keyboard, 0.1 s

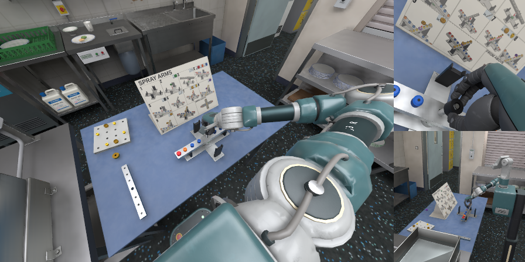R 53 528 379, -1 100 2, -47 -2 88, 16, tips 15 30 124, 23 62 125, 6 61 125, -10 43 56, -22 42 51. Base. Head -35 54. Camera 650, 0 81 58, 100 0 0

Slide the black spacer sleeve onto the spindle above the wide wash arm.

> f11 x15
